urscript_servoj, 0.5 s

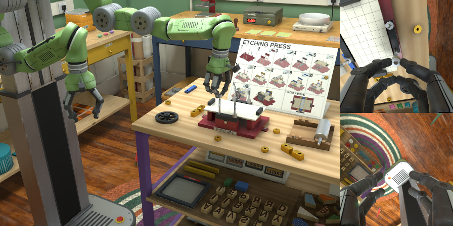R joints -3 -57 89 83 114 154 -112, 343 -193 196, 0 0 -100, -65 -76 0, 48, tips 18 -32 146, 18 32 147, -18 32 146, -18 -32 147. L joints 5 29 47 19 135 125 -155, 608 245 158, -10 2 -99, -26 -96 0, 12, tips 19 13 146, 18 -15 146, -18 -6 144, -18 6 143. Torso joints 817. Base. Camera 1160 -975 715, -48 76 -43, 86 52 -4
servoj([-0.0523, -1.0008, 1.5525, 1.4547, 1.9873, 2.6951, -1.9570]) # right
rq_move(159) # right
set_thumb([0.018, -0.032, 0.146]) # right
set_index([0.018, 0.032, 0.147]) # right
set_middle([-0.018, 0.032, 0.146]) # right
set_ring([-0.018, -0.032, 0.147]) # right
servoj([0.0901, 0.5087, 0.8206, 0.3234, 2.3483, 2.1849, -2.6977]) # left
rq_move(231) # left
set_thumb([0.019, 0.013, 0.146]) # left
set_index([0.018, -0.015, 0.146]) # left
set_middle([-0.018, -0.006, 0.144]) # left
set_ring([-0.018, 0.006, 0.143]) # left
set_torso([0.817])
set_base([0.000, 0.000, 0.0000])

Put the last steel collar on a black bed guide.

rq_move(158) # right
servoj([0.0896, 0.5078, 0.7857, 0.3375, 2.3699, 2.1486, -2.6752]) # left
rq_move(254) # left
set_thumb([0.019, 0.000, 0.141]) # left
set_index([0.019, 0.003, 0.138]) # left
set_middle([-0.018, 0.005, 0.139]) # left
set_ring([-0.018, -0.005, 0.139]) # left
set_base([0.000, 0.000, 0.0003])
